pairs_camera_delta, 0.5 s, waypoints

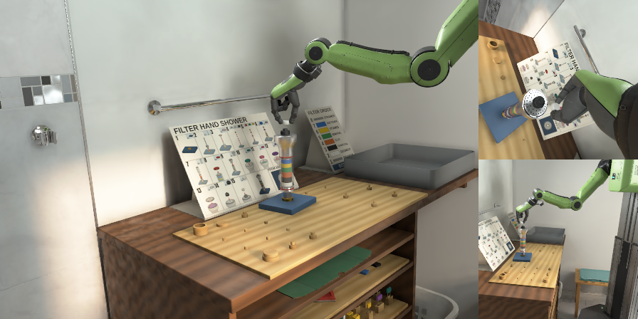R 139 -119 1274, 12 88 46, -97 0 25, 8, tips 15 30 125, 15 61 125, 7 44 67, -10 42 59. Base. Camera 427, -6 -98 -21

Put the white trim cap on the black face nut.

position x=-4 y=+6 z=-15 rotation rx=-0.2 ry=-2.3 rz=-0.6 grip=-8 thumb thumb_x=+0 thumb_y=+7 thumb_z=-1 index index_x=+1 index_y=-6 index_z=-2 middle middle_x=+0 middle_y=+0 middle_z=+0 ring ring_x=+0 ring_y=+0 ring_z=+0 | base forward=+0 left=+0 turn_left=-0.1
